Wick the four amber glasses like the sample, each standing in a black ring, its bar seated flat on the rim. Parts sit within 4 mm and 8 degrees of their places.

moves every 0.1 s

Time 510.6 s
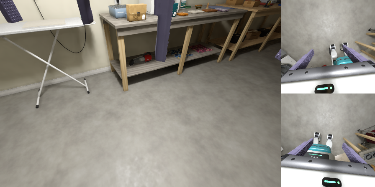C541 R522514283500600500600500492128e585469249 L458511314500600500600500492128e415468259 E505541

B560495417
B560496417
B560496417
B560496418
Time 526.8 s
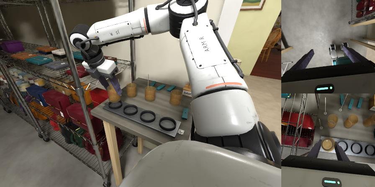C531 R468572377520592535587500451055e527497342 L405515223500600500548500588128e438472161 E439531

R500500500
R500500500
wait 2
R500509500
R500518500
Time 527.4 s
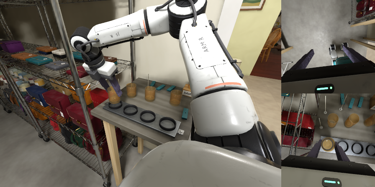C531 R468575377520592535587500451055e527497342 L405515223500600500548500588128e438472161 E439531

R500519500
R499515500
R500509500
R500503500500500500515
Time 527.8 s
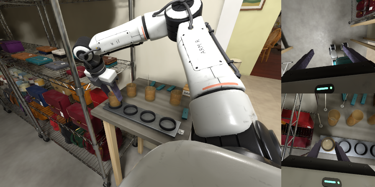C531 R468581377520591535587500451055e526499343 L405515223500600500548500588128e438472161 E439531

hold
hold
hold
hold
hold
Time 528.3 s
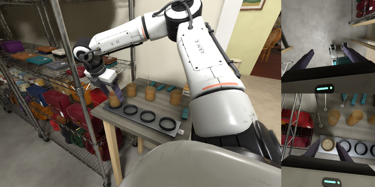C531 R468581377520592535587500451070e526499343 L405515223500600500548500588128e438472161 E439531

R500500500
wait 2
R500493500
R501484502
R505474507497499502500
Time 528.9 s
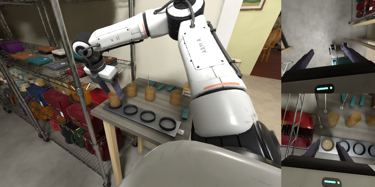C531 R468576378520592535587500451070e526498343 L405515223500600500548500588128e438472161 E439531

R510469513494500504510
R515471520490500506500
R518476526487500507500
R520482531486500508500
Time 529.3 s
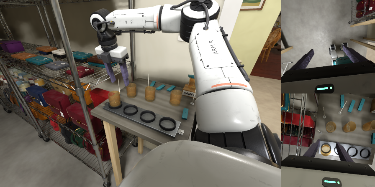C531 R475564388510598518587500451079e536500344 L405515223500600500548500588128e438472161 E439531

R522488533486500508500
R523495532488500507500
R521500530490500505500
R514505521495500503500
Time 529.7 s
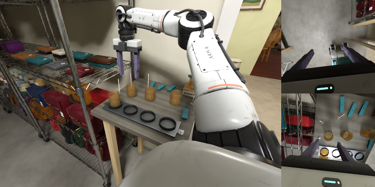C531 R484562401500600500587500451080e536506347 L405515223500600500548500588128e438472160 E439531

R506508511499500501500
R503507505
hold
R500501501
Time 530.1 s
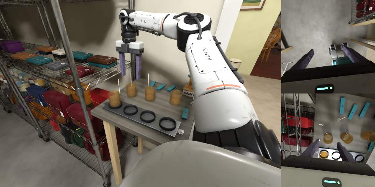C531 R485565403500600500587500451080e535507348 L405515223500600500548500588128e438472161 E439531

hold
R500500500
hold
R500502500
R500511500
R500522500
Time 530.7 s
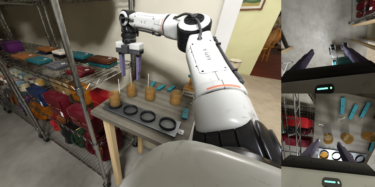C531 R485567403500600500587500451080e536508348 L405515223500600500548500588128e438472161 E439531

R500533500e506514506
R501539501500500500485e507516506
R500532501e504512505
R500521500500500500500
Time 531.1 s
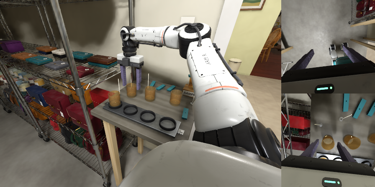C531 R485582403500600500587500451080e538514350 L405515223500600500548500588128e438472161 E439531

R500510499
hold
hold
R500499500500500500460
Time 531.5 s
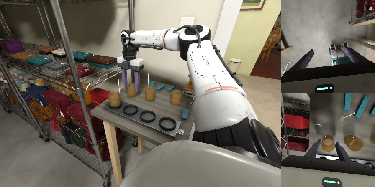C531 R485584403500600500587500451065e539515351 L405515223500600500548500588128e438472161 E439531

R500500500500500500460
R500500500500500500490
R500500501500500500490
R500500501500500500490
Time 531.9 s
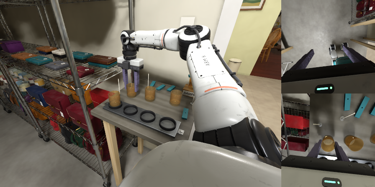C531 R485584403500600500587500451055e539514351 L405515223500600500548500588128e438472161 E439531

hold
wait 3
R500493498
R500486495
R500479485
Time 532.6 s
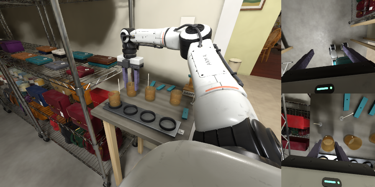C531 R485581402500600500587500451055e539513350 L405515223500600500548500588128e438472161 E439531

R501475473
R501477464
R501483457499500500500
R501488454e524507497
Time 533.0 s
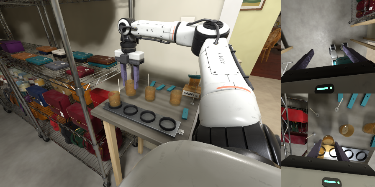C531 R486572388500600501587501451055e549511348 L405515223500600500548500588128e438472161 E439531

R502491454
R502496456
R502501460
R501506473
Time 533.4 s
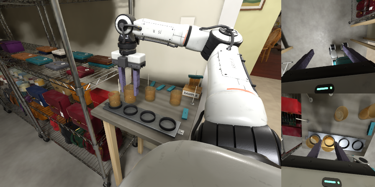C531 R486570369500600501587501451055e558516347 L405515223500600500548500588128e438472161 E439531

R500508487
R500507495
R500504498
hold
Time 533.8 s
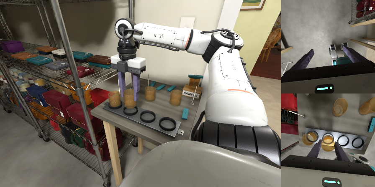C531 R487573365500600500587500451055e559518347 L405515223500600500548500588128e438472161 E439531

hold
R500500500
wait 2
R500509499
R500518499
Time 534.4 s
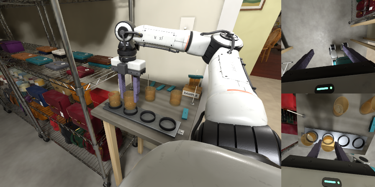C531 R487576365500600500587500451055e559519348 L405515223500600500548500588128e438472161 E439531

R500519500
R500515500
R500509500
R500504500500500500515
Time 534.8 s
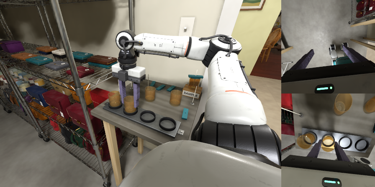C531 R487581365500600500587500451055e559521348 L405515223500600500548500588128e438472161 E439531

hold
hold
hold
hold
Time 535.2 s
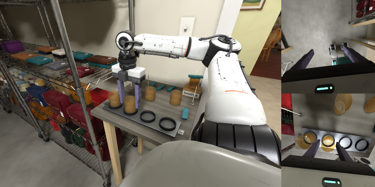C531 R487582365500600500587500451070e559521348 L405515223500600500548500588128e438472161 E439531

hold
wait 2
R500492500
R500484500
R502472502
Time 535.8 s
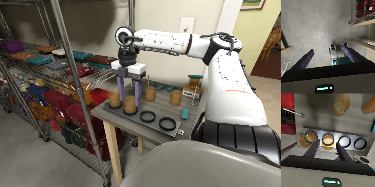C531 R487577365500600500587500451070e559520348 L405515223500600500548500588128e438472161 E439531

R504463504500500500510
R509459510
R515461517
R522472526e505493495
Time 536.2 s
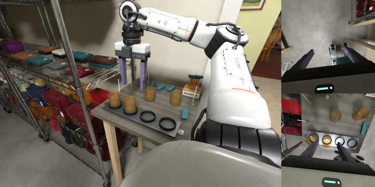C531 R492560371500600500587500451080e559514346 L405515223500600500548500588128e438472161 E439531

R527485533e507493494
R530497536e509491492
R531504536e508491493
R529510534e506494494
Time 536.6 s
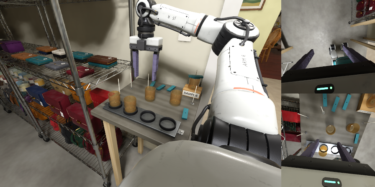C531 R505559386499600499587500451080e563511343 L405515223500600500548500588128e438472161 E439531

R525515530e504499498
R516515520e503506501
R507513510e503507501
R503508504e502504500
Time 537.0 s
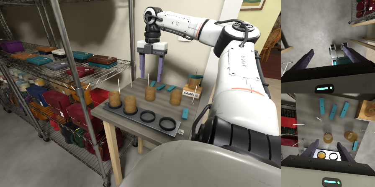C531 R511564394500600499587500451080e564512343 L405515223500600500548500588128e438472161 E439531

R501504501
hold
R500501500
hold
hold
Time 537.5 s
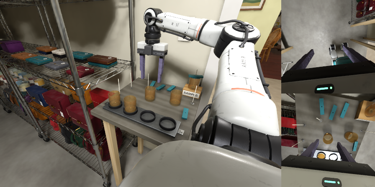C531 R511565394500600500587500451080e564513343 L405515223500600500548500588128e438472161 E439531

R500511500
R499523500
R499533501
R500538501500501501485
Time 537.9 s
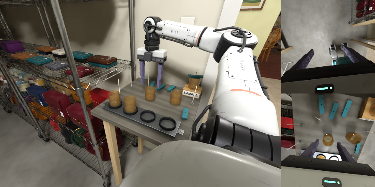C531 R511574394500600500587500451080e566518344 L405515223500600500548500588128e438472161 E439531

R500532500
R499521500
R500509500
R500502500
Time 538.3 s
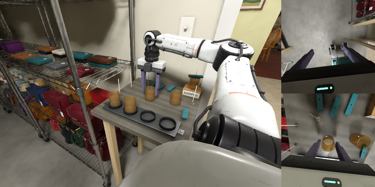C531 R511584394499600500587501450065e568524345 L405515223500600500548500588128e438472161 E439531

hold
R500500500500499500460
R500500500500499500460
R500500500500500500490
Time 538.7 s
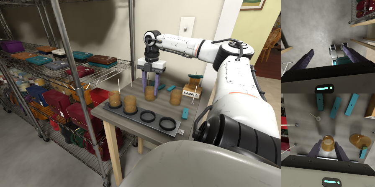C531 R511584394499600500587501451055e568524345 L405515223500600500548500588128e438472161 E439531

R500500500500500500490
R500500500500500500490
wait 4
R500493498
R500485494
R498478484
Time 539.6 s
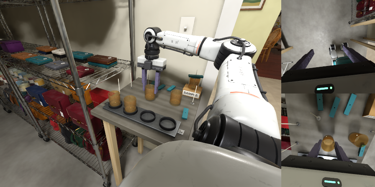C531 R510580392499600500587501451055e568523345 L405515223500600500548500588128e438472161 E439531

R496476472
R495478462
R495483456
R495488453499500499500
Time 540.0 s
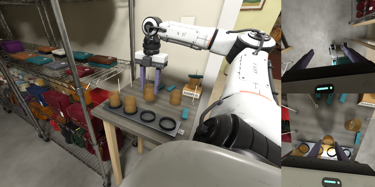C531 R508571375499600501587501451055e573517340 L405515223500600500548500588128e438472161 E439531

R495491452
R494496454
R495501459
R496506473
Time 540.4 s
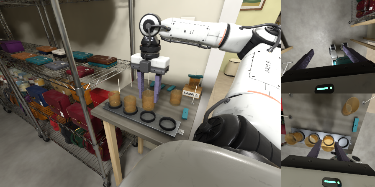C531 R507570358500600501587500451055e577514335 L405515223500600500548500588128e438472161 E439531

R498508487
R499506495
R499503498
R500501499
